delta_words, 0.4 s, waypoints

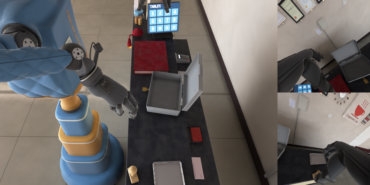R -53 549 405, 11 99 9, 85 -4 -53, 68, tips 17 4 124, 27 89 125, 6 89 125, -13 40 66. L 64 459 853, 0 100 0, -100 0 1, 96, tips 17 13 122, 29 -106 124, 6 -107 125, -18 -107 121. Camera 881, 0 76 64, 100 0 0

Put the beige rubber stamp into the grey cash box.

R right 22 down 94 near 89 tipaway 5 cw 25 tipright 4 open 2t500499500i500502500m500502500r500500501 L right 0 tipaway 0
